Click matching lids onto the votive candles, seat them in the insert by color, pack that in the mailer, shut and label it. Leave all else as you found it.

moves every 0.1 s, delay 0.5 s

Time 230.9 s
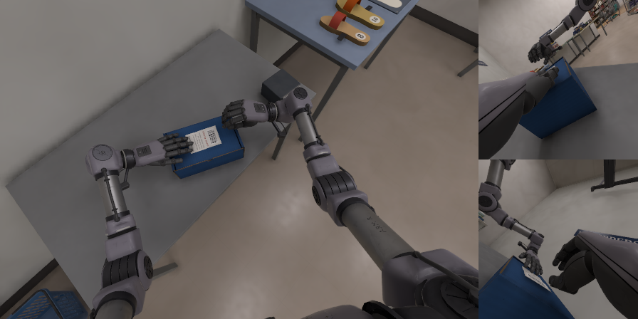C569 R494653342414549487453413483023t515528624i522566625m505565625r488566622l468566609e565633280 L438677317532594516416535460025t555396574i530361601m505352608r480360603l456378586e435640230

R508495503t500489500i501510500m500511500r499510500l498510499 L500497499m500501502r500499500
Rt500489500i501510500m500511500r499510500l498508498 L505490501r500500501
Rt500489500i501510500m500511500r499510500l498508497 L514490505m500502502
R500500500t500489499m500510500r499510500l498509496 L518495507m500498497r500499498
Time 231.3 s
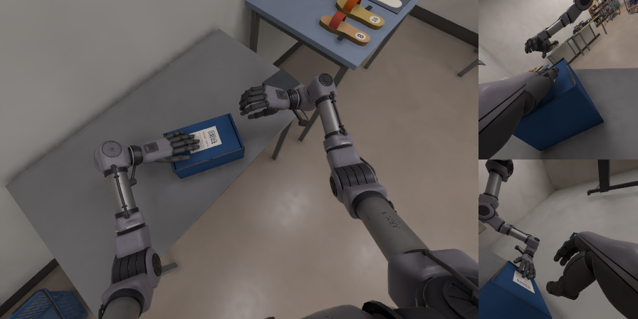C569 R510644348414549486453413483049t515515624i523579625m505579625r486580622l465579609e575627285 L444678319532594515415535460028t555396574i530357597m505350606r480357599l456378586e439640232

Rt501489499i501507500m500510500r499511500l498508496 L516503506r500498497
Ri500505500m500508500l499506497 L510510504r500498498
Rt500496499i501506499l499503499 L504514502
L501508501
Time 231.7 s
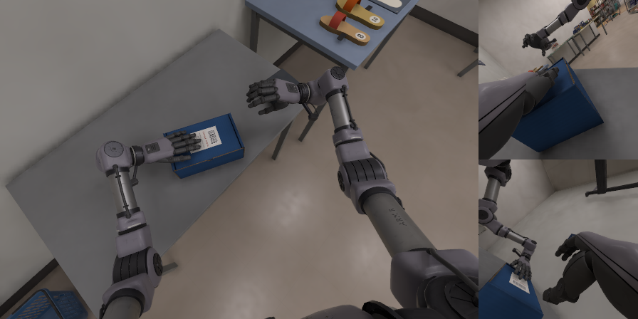C569 R514642349414549486454413483077t515501625i525593626m505594625r485593622l463592608e576626286 L445676320531594515415535459028t555396574i530357597m505349606r480355598l456378586e441640232

Rr500501500 L500495499r500499499
L505489501r500501500
L514488505r500500499
L518495507r500501501
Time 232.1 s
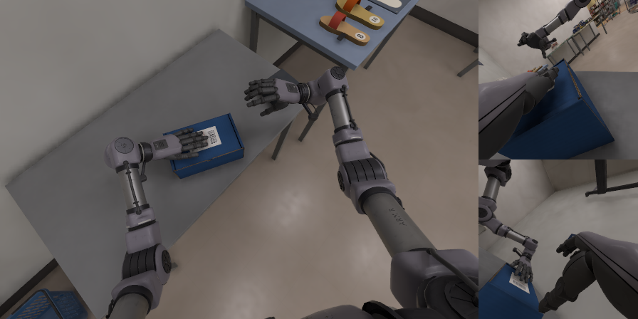C569 R514641349414549486454413483096t515489623i526602625m505606625r484605622l460602603e576626286 L451678322531594515415534459029t555396574i530357597m505347602r480355598l456378586e444640234

L516504506
L510511504
L504514502
L501507500
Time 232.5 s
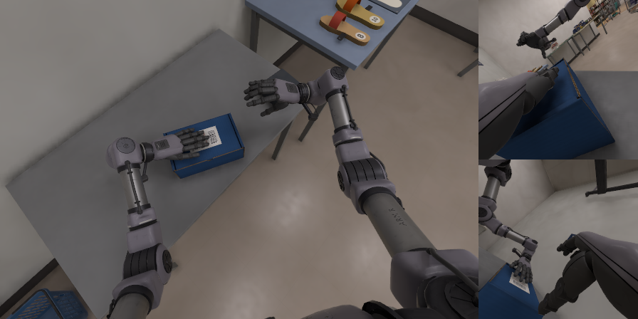C569 R514642349414549486454413483096t515488623i526605625m505607625r484607622l461600604e576626286 L452676322531594515415534460030t555396574i530357597m505347602r480355597l456378586e447640235

L499495499
L496484498r500501501
L489476496
L477474492
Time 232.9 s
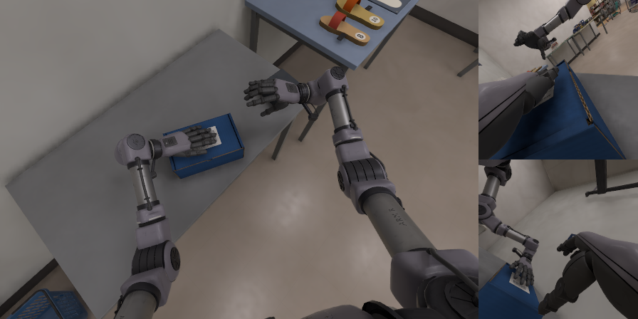C569 R514641349414549486454413483096t515488623i526605625m505607625r484607622l461600604e576626286 L458678324531594515415534459030t555396574i530357597m505347602r480355597l456378586e450639236

L466475487
L457477484
L454480483
L455484483
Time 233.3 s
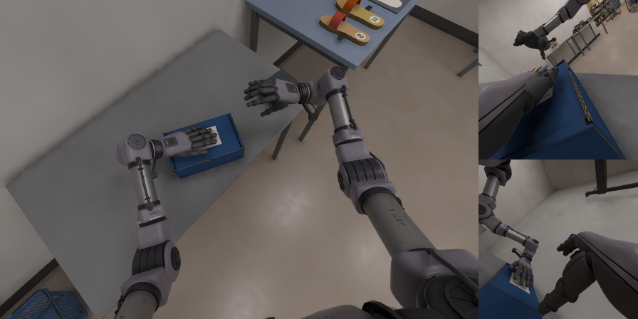C569 R514642349414549486454413483096t515488623i526605625m505607625r484607622l461600604e576626285 L457675324531594515415534460030t555396574i530357597m505347602r480355597l456378586e449640235

L454488483
L453491483
L454492483
L459493485
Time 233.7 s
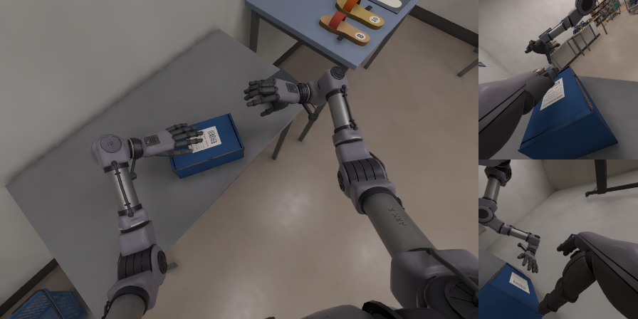C569 R514641349414549486454413483096t515488623i526605625m505607625r484607622l461600604e576626286 L442665319530594515415534460030t555396574i530357597m505347602r480355597l456378586e435640231

L468495488
L480497493
L491499497
L498500499
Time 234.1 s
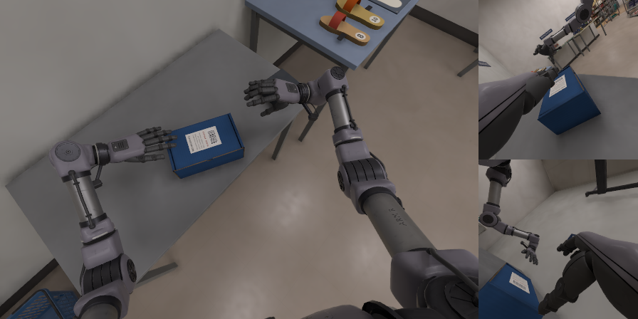C569 R514641349414549486454413483096t515488623i526605625m505607625r484607622l461600604e576626285 L423660312531594515415534459030t555396574i530357597m505347602r480355597l456378586e419636226

hold
hold
hold
hold
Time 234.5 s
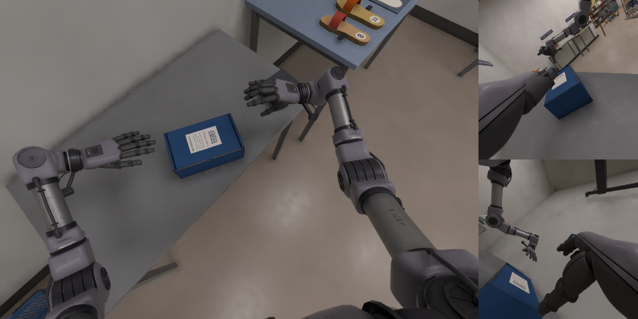C569 R514642349414549486454413483096t515488623i526605625m505607625r484607622l461600604e576626285 L411658307531594515415534460030t555396574i530357597m505347602r480355597l456378586e411633223

R501500501
hold
hold
hold
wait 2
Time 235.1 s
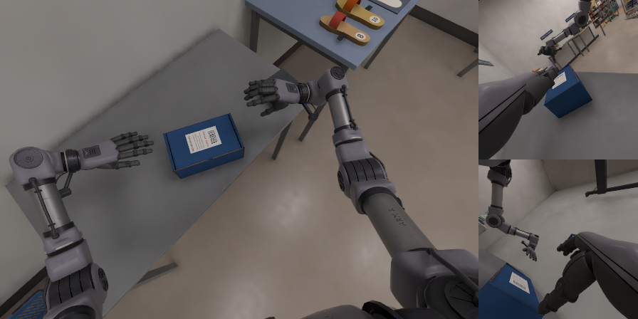C569 R514642350414549486454413483096t515488623i526605625m505607625r484607622l461600604e576626286 L411658307531594515415534459030t555396574i530357597m505347602r480355597l456378586e411633223

hold
hold
hold
hold
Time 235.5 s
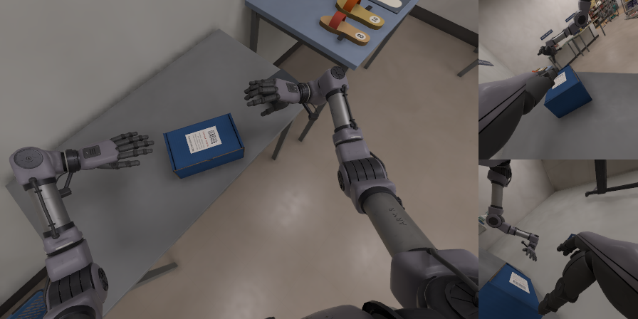C569 R514642350414549486454413483096t515488623i526605625m505607625r484607622l461600604e576626286 L411658307531594515415534459030t555396574i530357597m505347602r480355597l456378586e411633223

hold
hold
hold
hold
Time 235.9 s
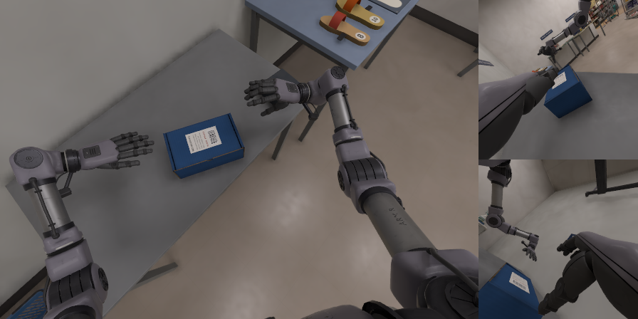C569 R514642350414549486454413483096t515488623i526605625m505607625r484607622l461600604e576626286 L411658307531594515415534459030t555396574i530357597m505347602r480355597l456378586e411633223

hold
hold
hold
hold
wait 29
done
